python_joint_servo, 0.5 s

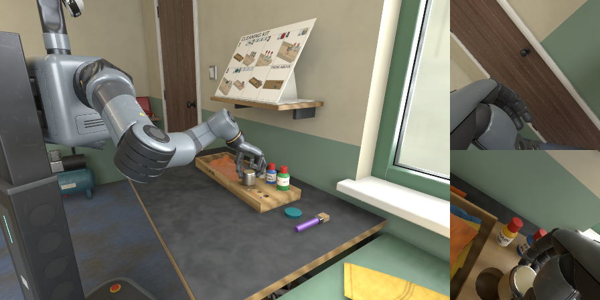R joints -34 60 8 133 22 -70 67, 403 -457 86, 0 0 -100, 79 -61 0, 42, tips 16 16 124, 26 75 125, 6 74 125, -13 42 57. L joints -20 56 -36 135 -42 -69 90, 432 262 94, 47 18 -86, -81 -30 -50, 25, tips 17 -26 123, 25 -67 124, 6 -67 124, -14 -67 121. Torso joints 657. Camera -308 -841 417, 79 54 -29, 56 -83 -1
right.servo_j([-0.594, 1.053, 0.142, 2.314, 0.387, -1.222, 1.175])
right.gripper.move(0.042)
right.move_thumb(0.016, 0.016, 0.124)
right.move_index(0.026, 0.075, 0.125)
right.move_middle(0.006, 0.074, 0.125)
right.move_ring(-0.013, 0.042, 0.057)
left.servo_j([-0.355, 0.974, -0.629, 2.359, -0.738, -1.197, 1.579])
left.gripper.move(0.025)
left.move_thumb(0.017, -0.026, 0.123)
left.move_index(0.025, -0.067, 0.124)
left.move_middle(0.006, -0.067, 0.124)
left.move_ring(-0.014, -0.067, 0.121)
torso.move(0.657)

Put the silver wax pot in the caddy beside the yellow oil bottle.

right.servo_j([-0.498, 1.059, 0.023, 2.321, 0.330, -1.280, 1.241])
right.gripper.move(0.028)
right.move_thumb(0.018, 0.034, 0.120)
right.move_index(0.025, 0.065, 0.124)
right.move_middle(0.006, 0.065, 0.122)
right.move_ring(-0.013, 0.041, 0.057)
left.move_thumb(0.017, -0.026, 0.124)
left.move_index(0.026, -0.068, 0.125)
left.move_middle(0.006, -0.068, 0.124)
left.move_ring(-0.014, -0.068, 0.121)
